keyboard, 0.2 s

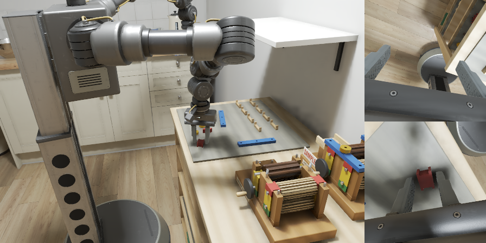R 45 541 888, 0 100 1, -96 0 27, 35. L 19 355 1443, 0 100 0, 32 0 -95, 110. Base. Camera 575, -2 46 89, 100 5 0

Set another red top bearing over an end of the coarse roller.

R> x32
